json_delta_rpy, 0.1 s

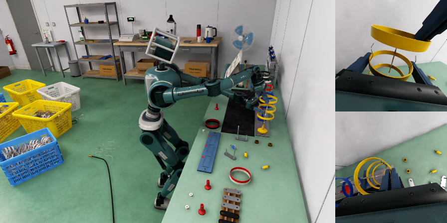R 695 -167 260, 44 -22 -87, -41 -91 2, 4. L 720 -122 183, 77 -63 -9, -63 -78 1, 104. Base. Camera 224 -1456 887, -11 87 -47, 99 9 -6

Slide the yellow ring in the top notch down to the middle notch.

{"right": {"position": {"x": 0.0, "y": 0.1, "z": -3.1}, "grip": 0.00}, "left": {"position": {"x": -1.0, "y": 0.0, "z": 0.4}, "grip": 0.90}}
